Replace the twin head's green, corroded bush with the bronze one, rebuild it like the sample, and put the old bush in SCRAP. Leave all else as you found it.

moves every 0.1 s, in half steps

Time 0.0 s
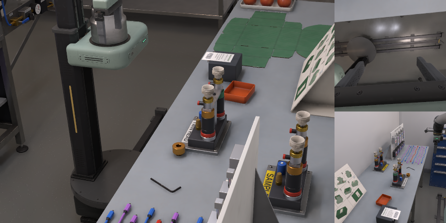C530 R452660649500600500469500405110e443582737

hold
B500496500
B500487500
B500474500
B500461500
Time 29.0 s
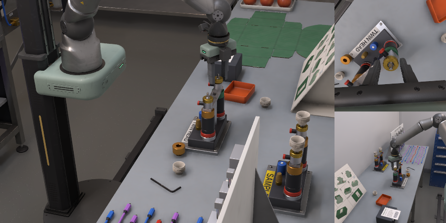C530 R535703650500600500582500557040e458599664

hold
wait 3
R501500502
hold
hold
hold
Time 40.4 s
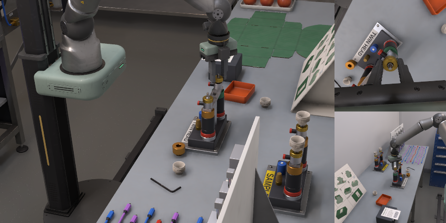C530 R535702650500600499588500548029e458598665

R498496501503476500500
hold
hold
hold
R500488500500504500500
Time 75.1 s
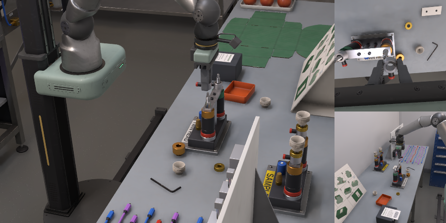C530 R523690615500600500469500405027e460597669

R481550434
R479570435
R480580442
R484590451
R488594459
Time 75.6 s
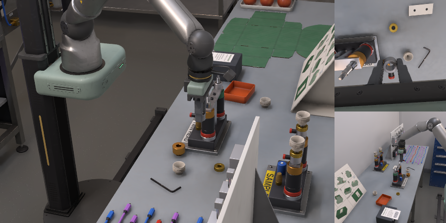C530 R518710598500600500470500405027e464608657

R490596467
R491598476
R495596484
R497586490
R499562496
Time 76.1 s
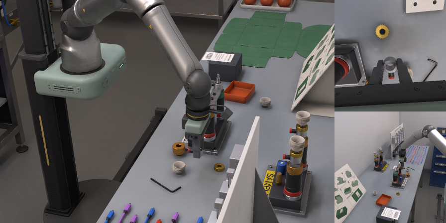C530 R516736592500600500470500405027e469623647

R499540498
R500518500
hold
hold
hold
R498506501
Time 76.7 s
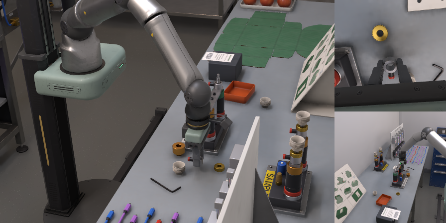C530 R516741592500600500470500405027e470626645

R498514501
R500518500
R500518500
R500516500
R500512500500500500515
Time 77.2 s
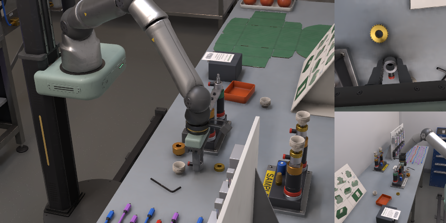C530 R516746592500600500470500405027e471628644

hold
hold
R500500500
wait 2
R500484500
R500466500
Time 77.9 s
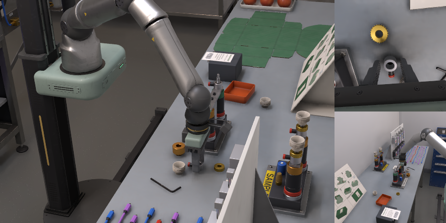C530 R516744592500600500470500405042e471628645

R500442500
R501424502
R502406506
R504396512
R506392518
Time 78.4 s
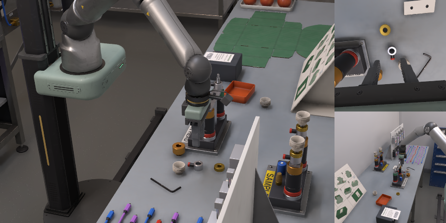C530 R517720594500600500469500405042e466615651

R508394527
R511398537
R516404546
R520414558
R523424571
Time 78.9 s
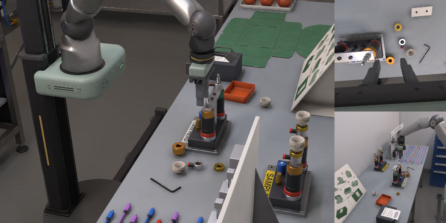C530 R521693607500600500469500405042e461601663

R527440583
R530456593
R532476599
R534492601
R534510601
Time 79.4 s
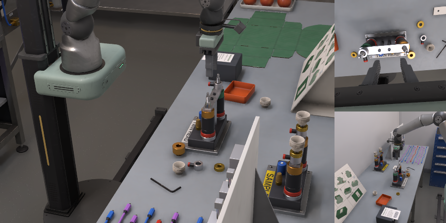C530 R529685633500600500469500405042e459593678

R533524596
R528536585
R522544567
R511550537
R504552512
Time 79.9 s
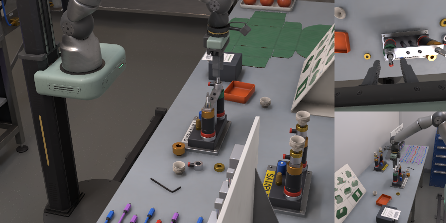C530 R535697650500600500469500405042e463593684

R500554500
R500552500
R500542500
R500528500
R499514498
